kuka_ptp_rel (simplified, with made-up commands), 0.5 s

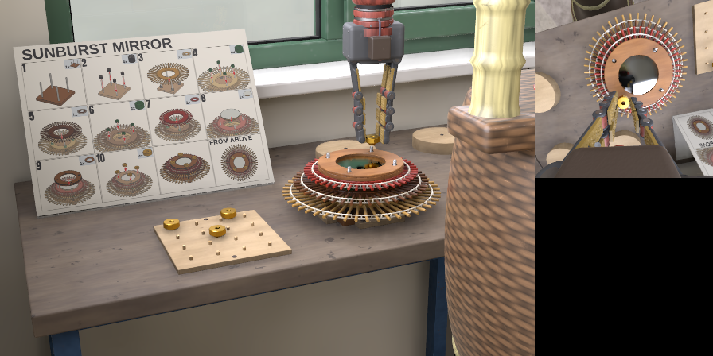R joints -12 16 44 98 0 23 -162, 499 103 121, 0 0 -100, 10 99 0, 23. Torso joints 320. Camera -647 569 474, 92 -23 -33, -25 -97 -3

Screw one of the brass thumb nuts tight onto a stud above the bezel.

PTP_REL {A1 -0.09, A2 0.98, A3 0.38, A4 -0.60, A5 -0.01, A6 -0.77, A7 0.09}
GRIP(17.2)
